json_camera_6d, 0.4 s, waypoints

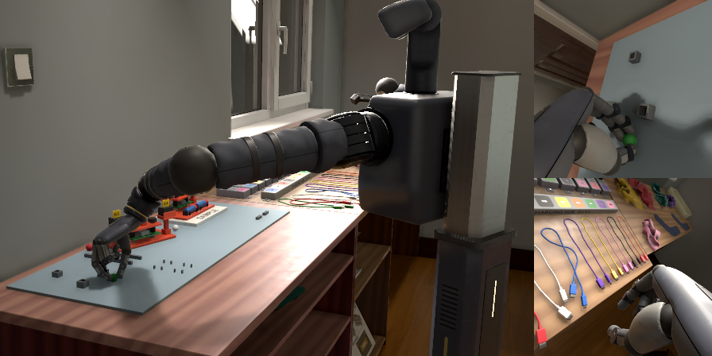R 374 -116 2199, 7 97 23, -9 -22 97, 13, tips 15 27 124, 15 66 126, 7 44 74, -10 40 66, -22 39 60. L -352 218 1467, 6 100 1, 93 -6 35, 9, tips 15 -32 124, 24 -57 126, 7 -56 125, -10 -40 61, -21 -39 55. Base. Camera 551, 2 -98 -21
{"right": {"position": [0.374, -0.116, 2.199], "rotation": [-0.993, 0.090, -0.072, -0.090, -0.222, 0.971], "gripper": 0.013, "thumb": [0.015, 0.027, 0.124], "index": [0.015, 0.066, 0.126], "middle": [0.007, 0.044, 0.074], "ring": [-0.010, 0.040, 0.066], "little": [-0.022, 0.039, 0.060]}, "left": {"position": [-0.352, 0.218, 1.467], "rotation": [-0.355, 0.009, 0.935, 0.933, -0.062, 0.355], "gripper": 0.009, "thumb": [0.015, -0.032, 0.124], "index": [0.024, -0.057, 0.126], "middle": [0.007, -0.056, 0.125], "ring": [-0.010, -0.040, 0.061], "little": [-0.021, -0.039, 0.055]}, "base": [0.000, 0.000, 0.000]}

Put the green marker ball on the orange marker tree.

{"right": {"position": [0.373, -0.116, 2.199], "rotation": [-0.993, 0.090, -0.072, -0.090, -0.222, 0.971], "gripper": 0.012, "thumb": [0.015, 0.027, 0.124], "index": [0.015, 0.066, 0.126], "middle": [0.006, 0.044, 0.074], "ring": [-0.010, 0.040, 0.066], "little": [-0.021, 0.039, 0.060]}, "left": {"position": [-0.351, 0.209, 1.469], "rotation": [-0.351, 0.011, 0.936, 0.934, -0.062, 0.351], "gripper": 0.000, "thumb": [0.017, -0.044, 0.121], "index": [0.022, -0.050, 0.124], "middle": [0.006, -0.052, 0.124], "ring": [-0.010, -0.041, 0.058], "little": [-0.021, -0.040, 0.052]}, "base": [0.000, 0.000, 0.000]}
